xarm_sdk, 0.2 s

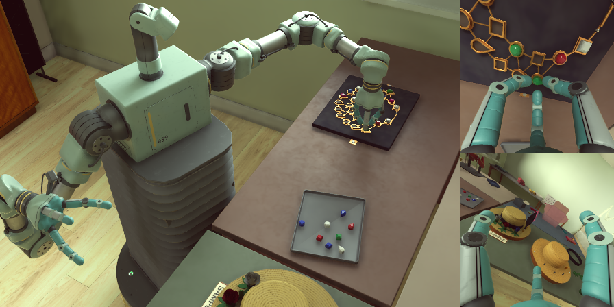R 314 -383 293, 90 43 -7, 43 -90 5, 142, tips 0 -82 147, 71 41 147, -71 41 147. L 319 616 50, 0 0 -100, 42 91 0, 22, tips 0 19 147, 17 -9 147, -16 -9 147. Base. Camera 1154 -557 1222, -60 43 -68, 62 78 -6
right.set_servo_cartesian([314.3, -382.9, 293.4, 142.7, -84.8, 62.8])
right.set_gripper_position(850)
right.move_thumb(0.0, -81.8, 146.7)
right.move_index(70.7, 40.8, 146.7)
right.move_middle(-70.7, 40.8, 146.7)
left.set_servo_cartesian([319.5, 616.2, 49.7, -179.8, 0.1, 155.1])
left.set_gripper_position(129)
left.move_thumb(0.0, 19.0, 146.5)
left.move_index(16.6, -9.3, 147.0)
left.move_middle(-16.0, -8.9, 146.6)
base.move(0.0, 0.0, 0.0)

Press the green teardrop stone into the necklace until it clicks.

right.set_servo_cartesian([314.2, -383.1, 293.4, 142.3, -84.9, 63.1])
left.set_servo_cartesian([319.7, 616.0, 49.3, -179.8, 0.1, 155.1])
left.set_gripper_position(90)
left.move_thumb(0.0, 14.1, 146.5)
left.move_index(11.6, -6.3, 147.1)
left.move_middle(-11.0, -6.9, 146.6)
